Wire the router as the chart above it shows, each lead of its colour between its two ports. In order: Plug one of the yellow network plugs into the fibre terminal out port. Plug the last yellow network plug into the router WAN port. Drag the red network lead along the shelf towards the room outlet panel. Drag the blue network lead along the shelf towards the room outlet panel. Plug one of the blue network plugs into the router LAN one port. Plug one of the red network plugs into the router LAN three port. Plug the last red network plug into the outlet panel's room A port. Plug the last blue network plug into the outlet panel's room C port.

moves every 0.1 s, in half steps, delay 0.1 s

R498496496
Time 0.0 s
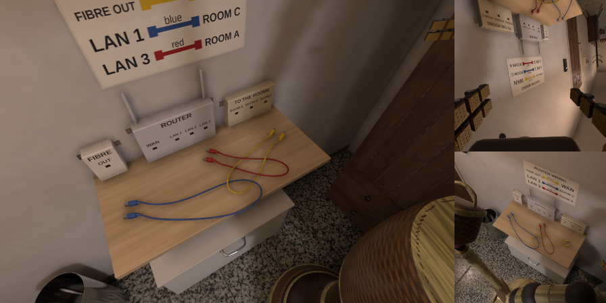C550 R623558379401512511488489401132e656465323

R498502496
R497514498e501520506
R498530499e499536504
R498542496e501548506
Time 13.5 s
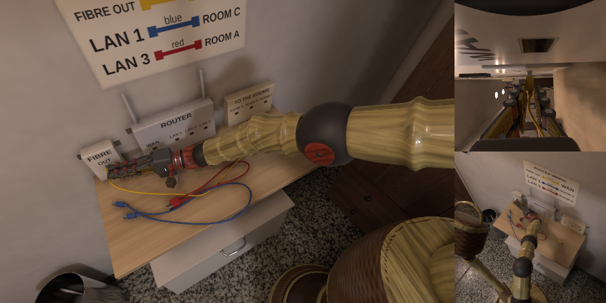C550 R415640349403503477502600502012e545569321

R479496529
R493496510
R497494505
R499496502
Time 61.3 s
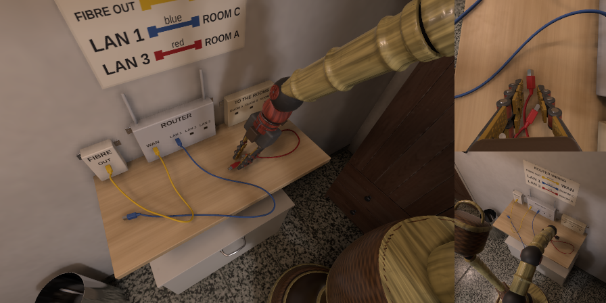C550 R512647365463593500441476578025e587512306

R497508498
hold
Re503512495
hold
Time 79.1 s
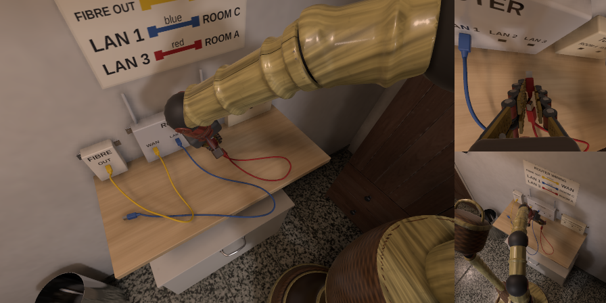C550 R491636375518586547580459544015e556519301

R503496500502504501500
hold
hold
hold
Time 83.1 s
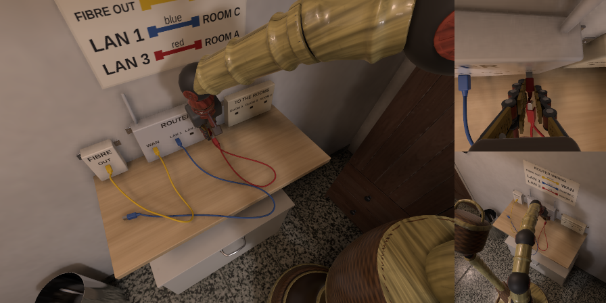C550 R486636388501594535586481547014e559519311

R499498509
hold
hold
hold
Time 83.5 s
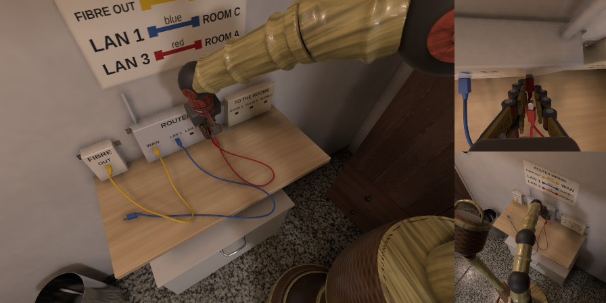C550 R485636389501594534586482547014e559520312

R499498509
R495498514
R493498517
R491498520
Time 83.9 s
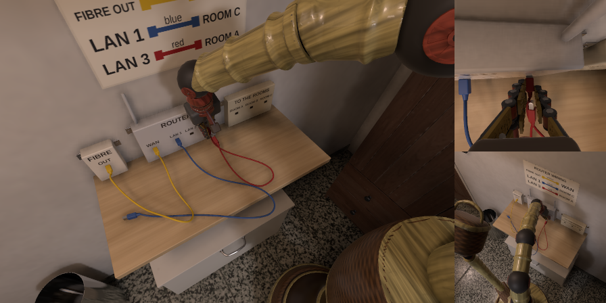C550 R485636390502594534586481547014e557521313

R494498515
R493498517
R495498514
R499498509
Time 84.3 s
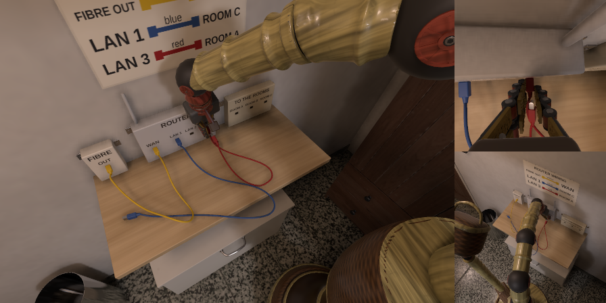C550 R484636390502594533586481547014e557521314

R502498504
R503498502
hold
hold
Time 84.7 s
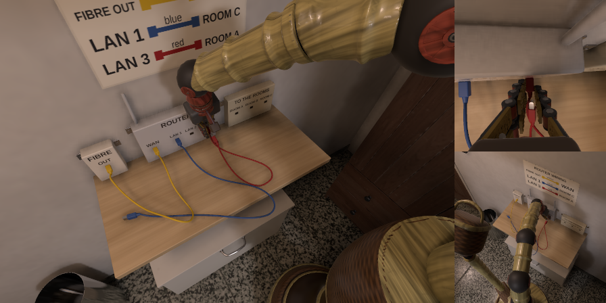C550 R485636390501594534586482547014e558520313

R503498500
R504498498503500500511
hold
R504498498500500500500
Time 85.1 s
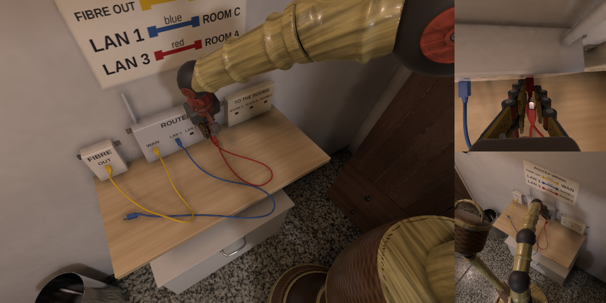C550 R485636390502594535586481547014e558520312

hold
hold
hold
hold
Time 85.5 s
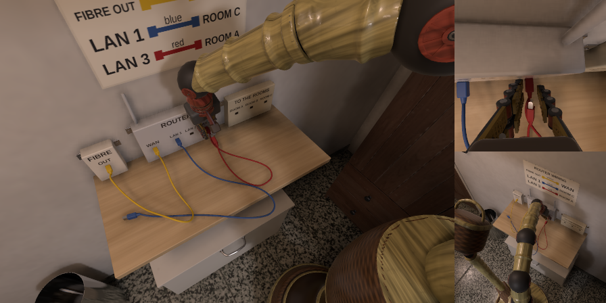C550 R485636390502594535586481547025e558520312

hold
hold
R504496498
hold
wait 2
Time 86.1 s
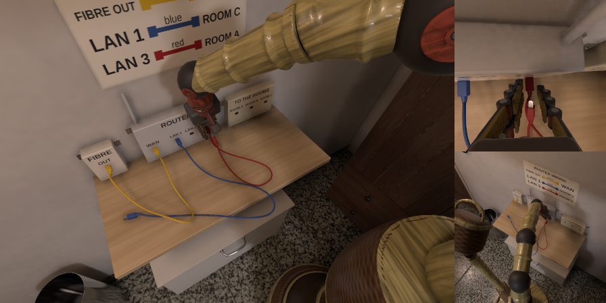C550 R485636390502594535586481547025e558520312

R502482494
R503470490
R503458485
R510456483496500502500
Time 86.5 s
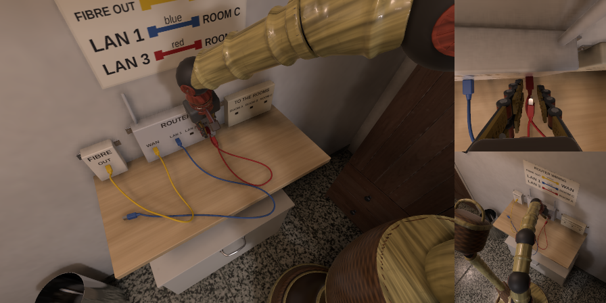C550 R485631388501594535586481547025e560517310

R519454491489498505500e519486504
R534460500481496506500
R547470506473494510500
R552474510468494514500
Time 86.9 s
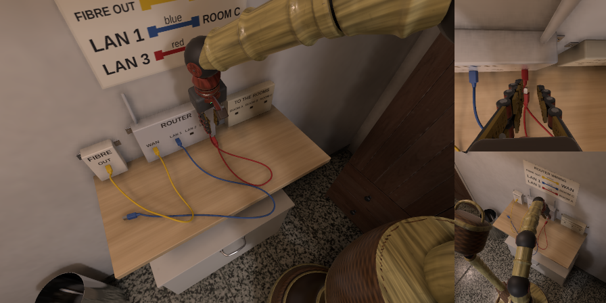C550 R491623387495597523586492551025e567511311

R551484507467494519500
R547488504469492522500
R544494500470492525500
R543498498473494528500
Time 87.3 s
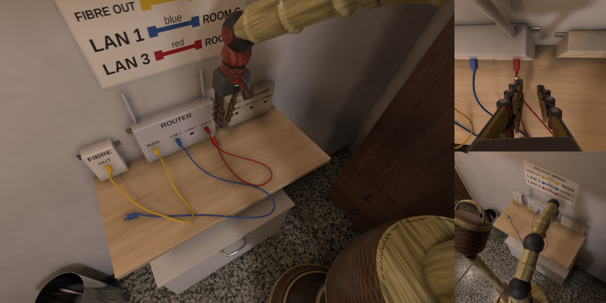C550 R500622388479598500582517555025e577508317

R538502498475496529500
R535506495477496533500
R532508493479496534500
R529510494483498534500
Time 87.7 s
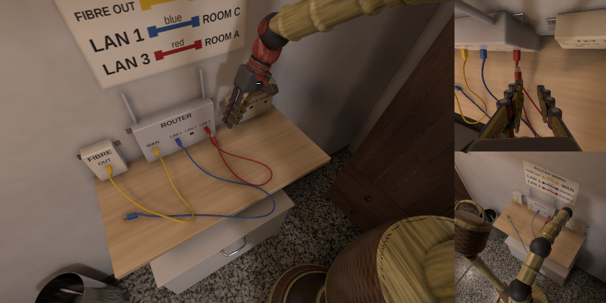C550 R507623388458589483573545552025e585510322

R526514491485500536500
R523516489486502537500
R518518488491502537500
R514518488493504537500
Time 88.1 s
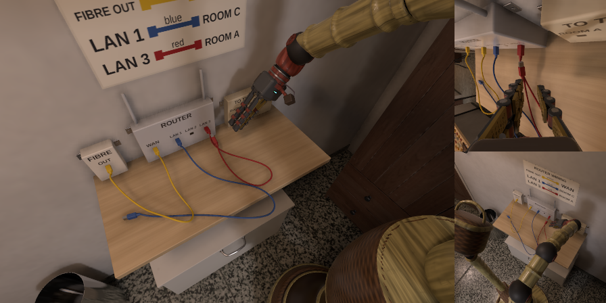C550 R512627386436573476558567546025e592516325

R509520487495506538500
R506520487497508539500
R501522488501510537500
R495524487503512537500
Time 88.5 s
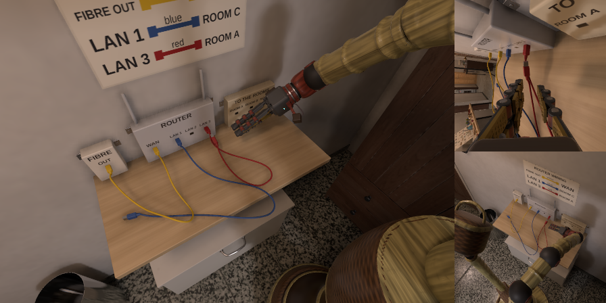C550 R512632384417552479540581542025e596524327

R489524485505514535500
R485524487506516533500
R484520488506514529500
R485518490507512522500e487536511
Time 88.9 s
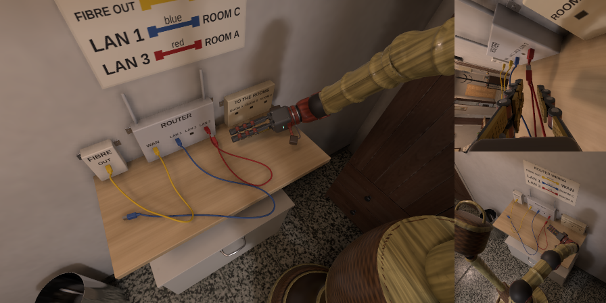C550 R509638382405531490524587543025e596534328

R490508493504508512500e490520510
R498500496e494508505
Re498506503
hold
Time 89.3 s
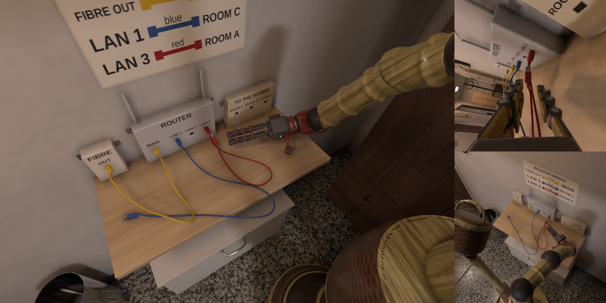C550 R507639381404526494521588543025e596536329

R500496497
R488498496498502499500
R475500494
R467502491496502499500
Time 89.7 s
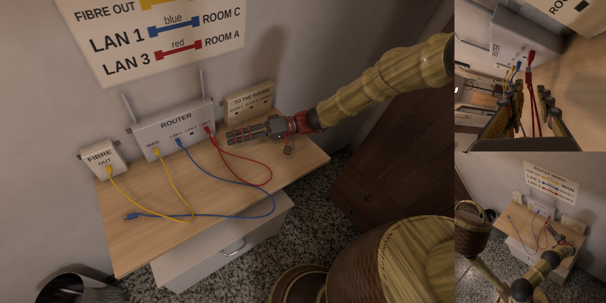C550 R504640381404526495521588543025e594536328

R464504492496502499500
R467502494
R472502495498502499475
R481502496
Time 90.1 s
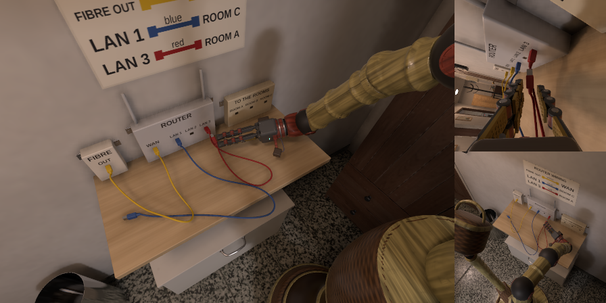C550 R497641380404527495523589540025e590538328

R486500495
R492498497
hold
hold
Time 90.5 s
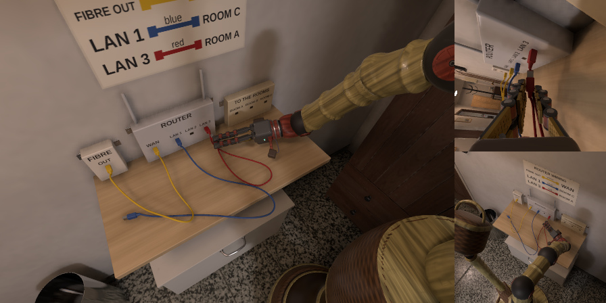C550 R494642380404527495523589540015e588538328

hold
R504496498
R513490499
R524482500500498497500
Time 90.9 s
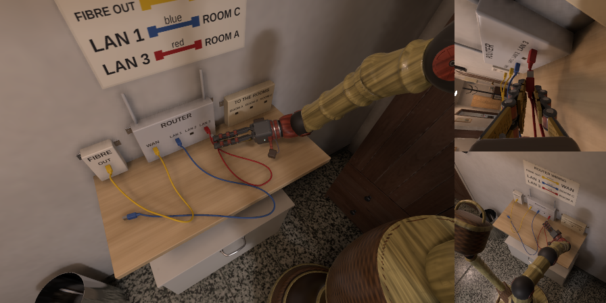C550 R495641380404527496523589540014e589538328

R533476499498496489500
R533472499498494482500
R529468501497492473500
R527470504497490466500
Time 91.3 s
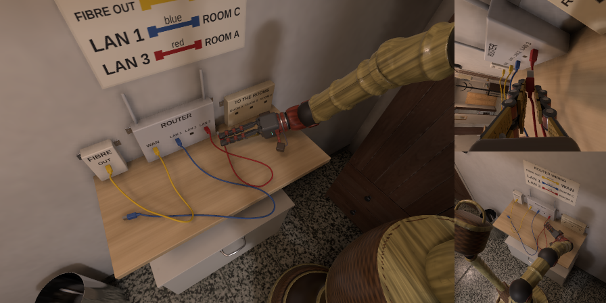C550 R501637380408538492532586539014e592529326

R527474510499492463500
R529476511502494462500
R531480515502496462500
R531482519505496462500
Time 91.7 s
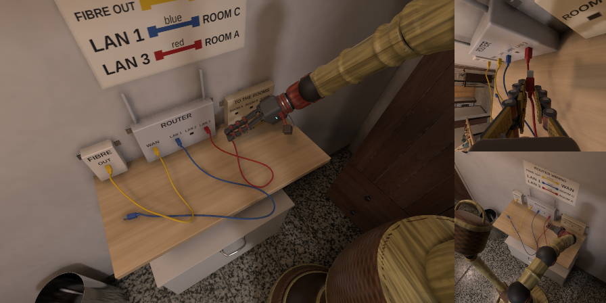C550 R507632382422561488552575541014e593517323

R529486521507498463500
R528490522509500463500
R529494525512502462500
R526496528514502463500
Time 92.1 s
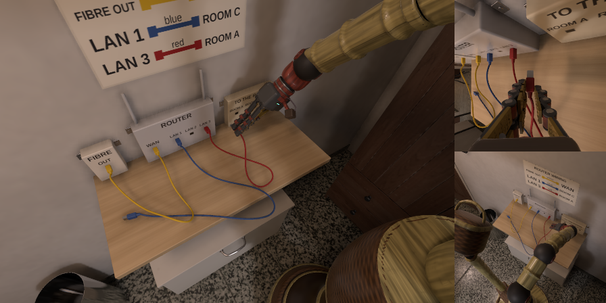C550 R513631387441581492570556545014e591509321

R524498529515502464500
R521502529517504466500
R518506530520504468500
R515508530524504470500
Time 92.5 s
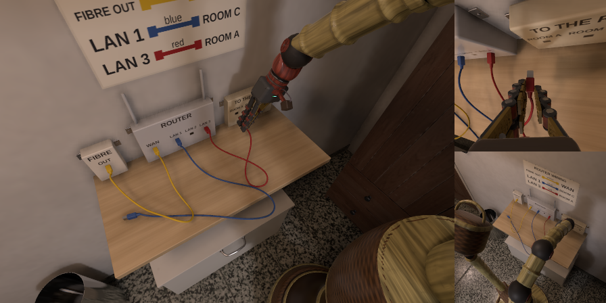C550 R518632394463593503582531549014e587505320

R510510527525504471500
R504514525527504472500
R498514523523502477500
R495512518520502482500
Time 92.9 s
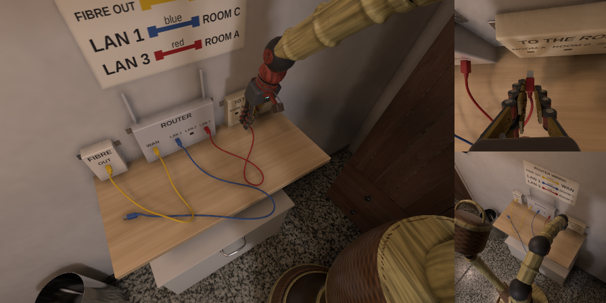C550 R519636400482596520586506550014e581505319

hold
hold
R503496500503500500500
hold
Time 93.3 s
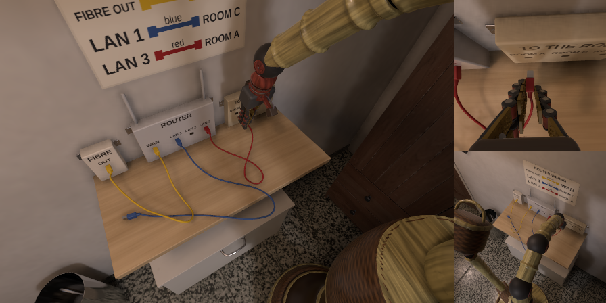C550 R519637401486596525587500549014e579505319

hold
hold
R502496497
hold
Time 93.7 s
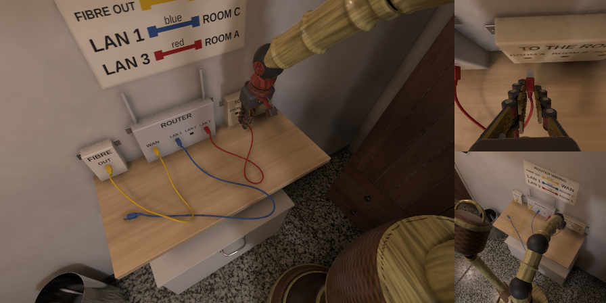C550 R518637401486596525587499549014e579506319

hold
R493494510500500503500
R485494521502500504500
R485496521503500502500
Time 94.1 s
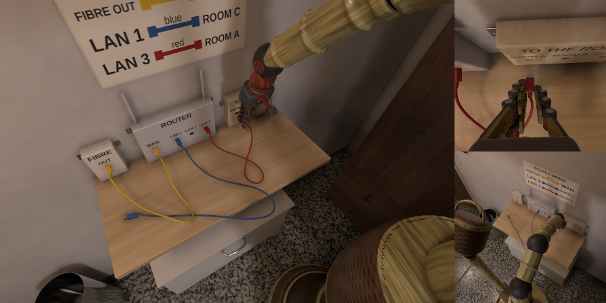C550 R517637404485595526587500549014e578506320

R491496516
R496496509
R498500506
R497500508
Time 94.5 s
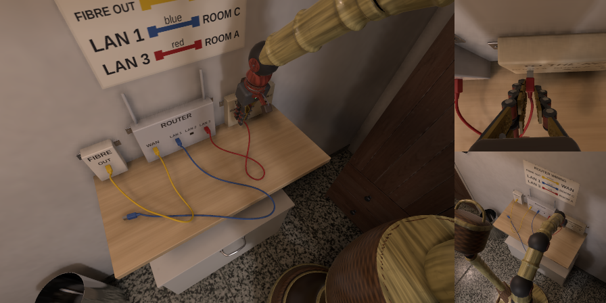C550 R515637406485595527587500549014e577508322

R496496509
R494494513
R491496516
R491494516
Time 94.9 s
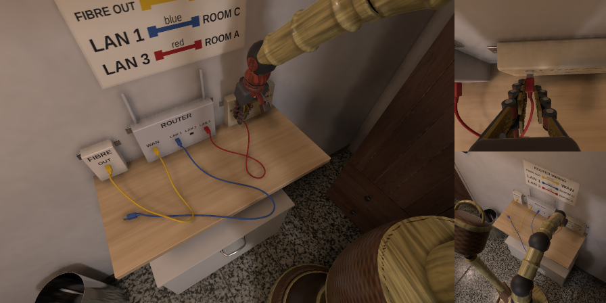C550 R514637408485595526587500549014e576509324

R489494519
R488496521
R489496519
R495494511
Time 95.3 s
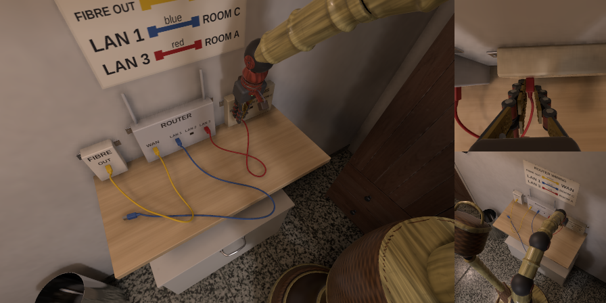C550 R513637409486596525587500549014e575510325

R497496505
R499496502
R501494498
hold
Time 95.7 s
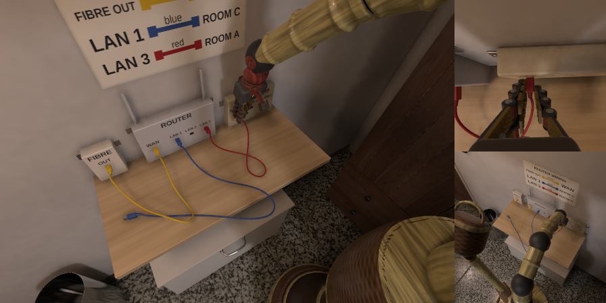C550 R513637409485595526587500549014e575510324

hold
R502494497
R502494497502500501511
hold
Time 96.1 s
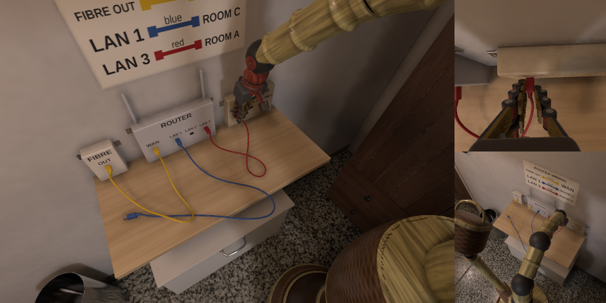C550 R513637409485595526587500549014e576509324

hold
hold
hold
hold
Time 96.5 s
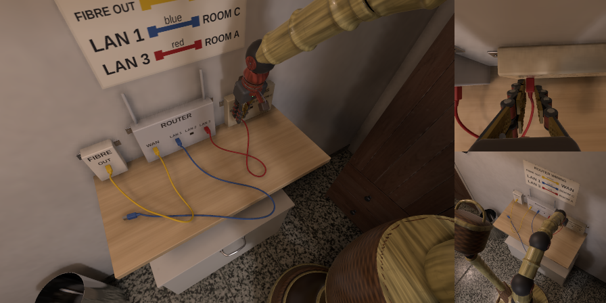C550 R513637409485595527587500549023e576509323

hold
R504498498
hold
hold
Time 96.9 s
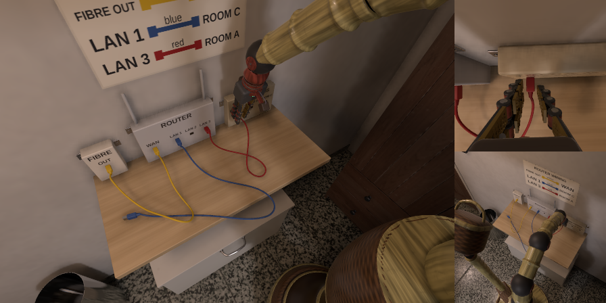C550 R514637409485595527587500549025e576509323

hold
R505484493
R505472489500498500500
R504462483502490501500
R500462476500482500500
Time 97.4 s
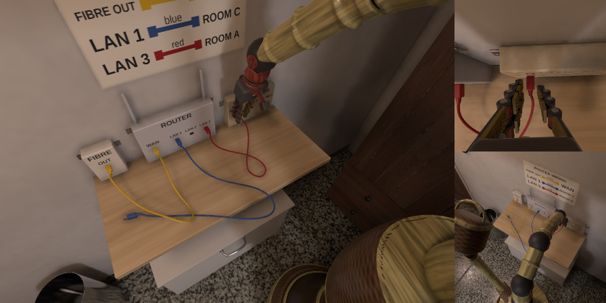C550 R514634407484595527586500551025e578506321

R490466466500474500500
R478472455500468500500
R464476443498466499500
R454480433498466499500
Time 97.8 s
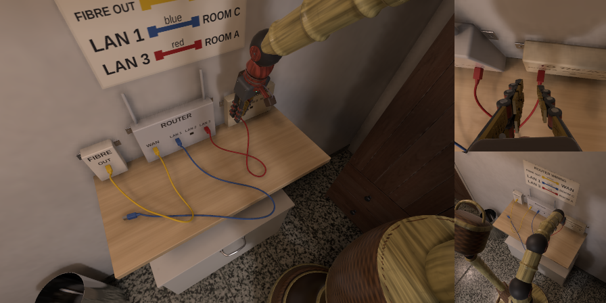C550 R510628399479595523574500567025e579502316

R443482425499466502500
R439486420499466502500
R437490419500468500500
R435492419500470500500
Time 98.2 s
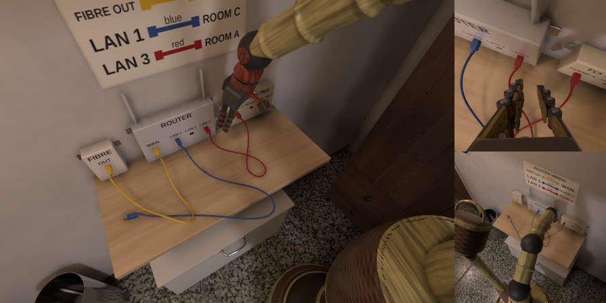C550 R497625384474595517555500584025e576500310

R435496419497472500500
R435496419497474500500
R432498420499474502500
R432498420499472502500
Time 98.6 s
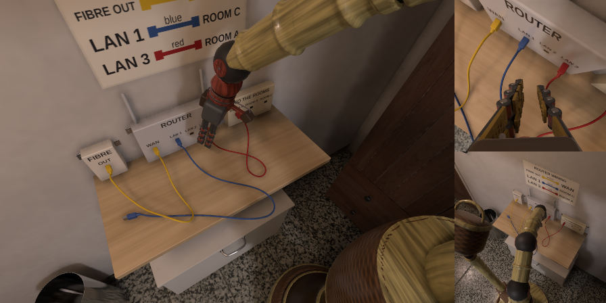C550 R482625367472595512537499593025e570501305

R432502420499472502500
R431502422499474502500
R431506421499474502500
R432508423499472502500
